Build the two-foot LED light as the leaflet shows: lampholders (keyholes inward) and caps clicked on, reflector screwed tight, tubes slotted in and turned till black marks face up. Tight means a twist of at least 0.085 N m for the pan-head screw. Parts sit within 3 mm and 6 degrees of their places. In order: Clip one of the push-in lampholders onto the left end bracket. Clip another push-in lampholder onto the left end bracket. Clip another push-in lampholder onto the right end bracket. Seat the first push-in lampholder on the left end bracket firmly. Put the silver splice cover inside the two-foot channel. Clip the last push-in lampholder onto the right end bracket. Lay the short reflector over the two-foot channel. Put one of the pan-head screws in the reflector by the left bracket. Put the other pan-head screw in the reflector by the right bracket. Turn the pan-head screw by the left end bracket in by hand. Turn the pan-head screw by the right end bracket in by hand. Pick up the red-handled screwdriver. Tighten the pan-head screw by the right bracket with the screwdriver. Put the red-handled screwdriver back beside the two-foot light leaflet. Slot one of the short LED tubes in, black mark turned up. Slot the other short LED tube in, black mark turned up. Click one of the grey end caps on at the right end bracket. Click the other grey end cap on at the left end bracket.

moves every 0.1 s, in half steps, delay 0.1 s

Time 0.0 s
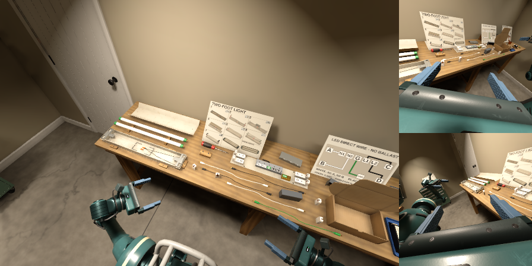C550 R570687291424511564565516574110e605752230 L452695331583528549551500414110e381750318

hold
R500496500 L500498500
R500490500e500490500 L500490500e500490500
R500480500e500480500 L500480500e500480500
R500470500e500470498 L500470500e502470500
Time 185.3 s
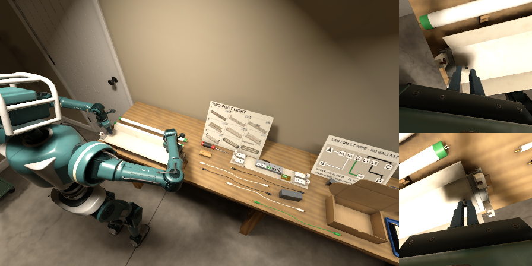C550 R461749411500600500585500447008e473683338 L342749460500600500568500427019e270677459

L502528498
L502514498
L500506498
hold
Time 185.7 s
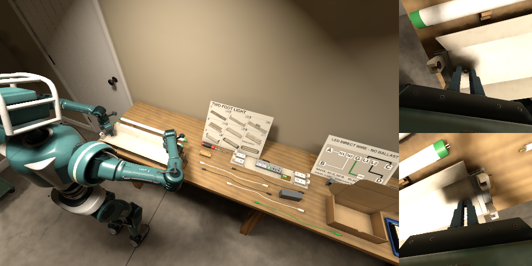C550 R460750412500600500585500447008e473683338 L343753460500600500568500427019e271679459

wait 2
R500502500
R500504500
R500508500
R500510500
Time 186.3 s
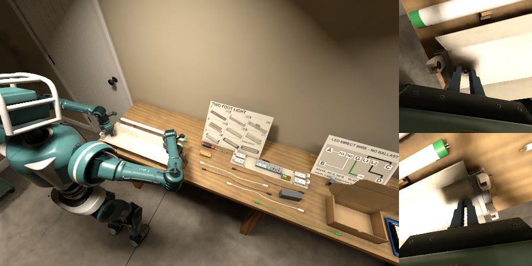C550 R460751412500600500585500447008e473684338 L343753460500600500568500427019e270679459

R500512500
R500512500
R500512500
R498510500
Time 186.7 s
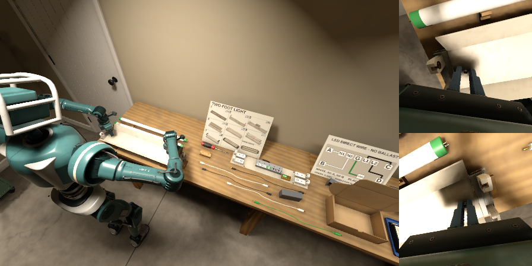C550 R460753412500600500585500447008e473684338 L343753460500600500568500427019e270679459

R498506500
hold
R498500500
hold
hold
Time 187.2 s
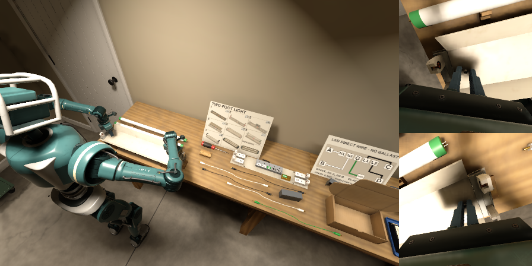C550 R461753412500600500585500447008e473684338 L343753460500600500568500427019e270679459

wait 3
L500500500500500500481
R496500500
hold
hold
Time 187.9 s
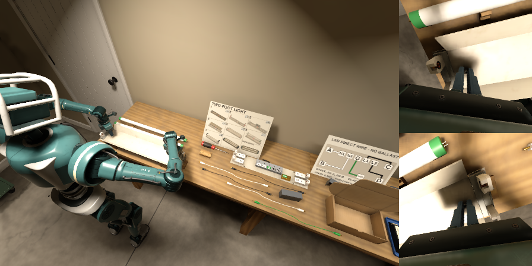C550 R461753412500600500585500447008e473684338 L343753460500600500568500427008e270679459

hold
hold
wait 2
R496500500500526500500 L500500500500544500500
R496500500500552500500 L500500500500590498500
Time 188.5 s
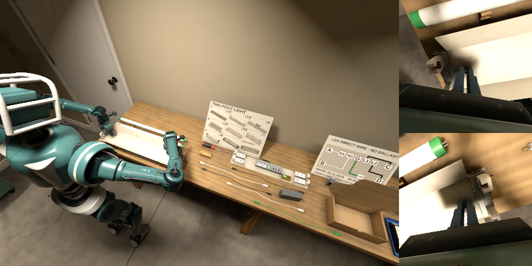C550 R460753412500600500581500442008e473684338 L343753460500600500560500420008e271679459

R496500500500562500500 L500500500500610498500
R496500500500562500500 L498500500500610498500
R496500500500564500500 L498500500500610500500e504484504
R496500500500564500500 L498500500498610500500
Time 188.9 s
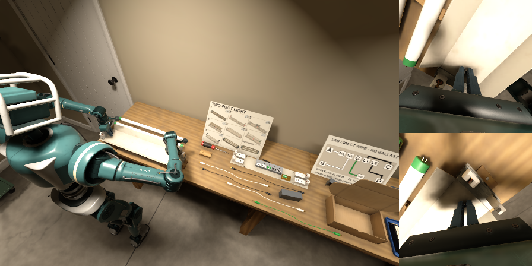C550 R460753412500600500547500412008e472685338 L343753460500600500484500401008e271676460

R496500500500564500500 L498500502498610500500
R496500502500562500500 L498500502500608498500
R496502502500562500500 L498500502500608498500e508482504
R496502502500564500500 L498500502500612500500
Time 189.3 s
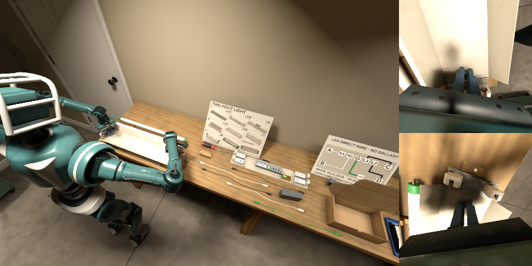C550 R460753412500600500504500400008e472686338 L343753460500600500417500443008e272673461

R498502502500564500500 L498500502500610500500
R498502502500562500500 L500500502500608498500
R498502502498562500500 L500500502500608498500
R498502502498564500500 L500500502500610500500
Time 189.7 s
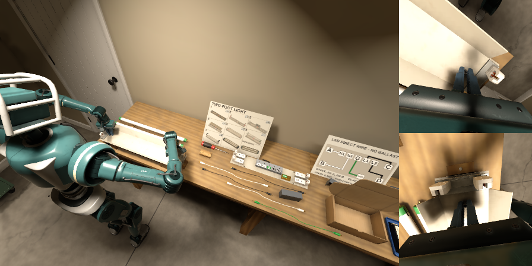C550 R460753412500600500460500408008e472687338 L343753460500600500402500520008e273671461

R498502502500564500500 L500500502500610500500
R498502502500564498500 L500500502500610498500e506486502
R498502502500564498500 L500500502500610498500
R498502502500558500500 L500500502500602500500
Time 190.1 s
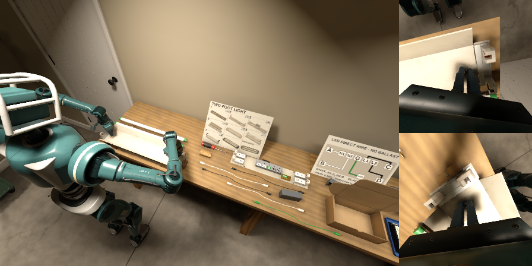C550 R460753412500600500423501436008e471688338 L343753460500600500447500585008e274669462

R498502502500538502500 L500500502500566500500
hold
hold
hold
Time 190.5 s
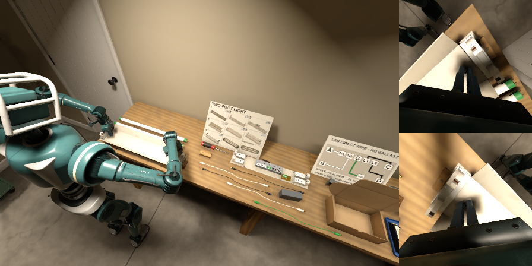C550 R460753412500600500414500450008e471688338 L343753460500600500474500597008e274668462

R498502500500500500510 L500500502500500500510
R498502500500500500506 L500500502500500500506
R498502502
R500502502
R500502502500478500500 L500500498500478500500
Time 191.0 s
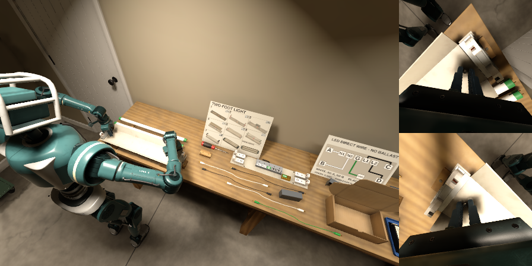C550 R460753412500600500414500450014e471689338 L343753460500600500474500597014e274668462

R500502500500436502500 L500502498500438500500
R500502500498404502500 L500502500500410500500e498502500
R500502500500392502500e504490504 L500500500500400502500
R498502500500392502500 L500498500500402502500
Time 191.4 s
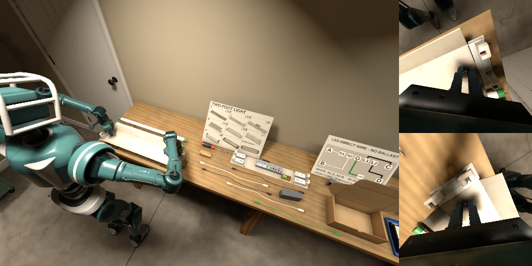C550 R460753412500600500448500414014e472687338 L343753460500600500433500574014e274669462

R498502500500394502500 L500500500500402500500
R500502500500392502500 L500502500502400500500
R500502500500392502500 L500500500500400502500
R500502500500394500500 L500500500500402502500
